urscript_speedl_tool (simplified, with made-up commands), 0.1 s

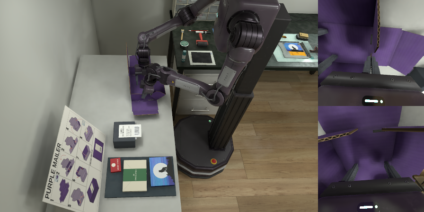R -31 1139 1066, 3 97 -24, 99 0 12, 78. L -32 1109 931, -27 96 -3, 11 0 -99, 2. Base. Camera 1157, 4 79 61, 100 -5 0

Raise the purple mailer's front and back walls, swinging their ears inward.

right: speedl(in_tool([-0.011, 0.010, -0.182, 0.00, -0.10, 0.05]), a=5)
right: rq_move(74)
left: speedl(in_tool([0.000, -0.004, 0.000, 0.00, 0.00, 0.00]), a=5)
left: rq_move(255)
set_base([0.000, 0.000, 0.00])
